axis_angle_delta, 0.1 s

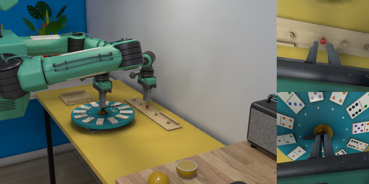R 494 -2 846, 0 1 -100, -2 100 1, 7. L 743 19 824, 0 0 -100, 0 100 0, 24. Base. Camera -94 -1458 1461, 44 83 -33, 88 -47 0

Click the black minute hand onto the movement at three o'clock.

right position: 0.1 0.0 -1.1; rotation: -0.22 0.98 -0.02 0.4; gripper: 0.9
left position: 0.1 0.0 -0.1; rotation: -0.30 0.95 -0.08 0.1
